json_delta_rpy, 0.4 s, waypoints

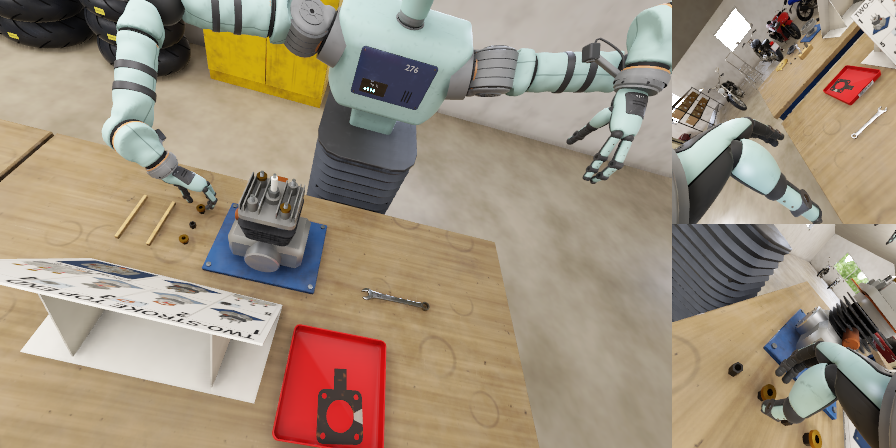R 428 -394 41, -1 0 -100, 0 100 0, 32, tips 13 17 105, 20 62 105, 6 62 106. L 391 328 397, 0 0 -100, -100 0 0, 81, tips 13 10 103, 18 -89 104, 3 -90 105. Base. Camera 871 -115 665, -60 8 -79, -14 97 20

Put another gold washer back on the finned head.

{"right": {"position": {"x": -0.1, "y": -0.1, "z": -19.8}, "rotation": {"roll": -0.2, "pitch": -0.2, "yaw": -0.1}, "thumb": {"thumb_x": 0.1, "thumb_y": -0.8, "thumb_z": 0.0}, "index": {"index_x": 0.0, "index_y": -0.2, "index_z": 0.0}}, "left": {"position": {"x": 0.0, "y": 0.5, "z": -0.2}}}
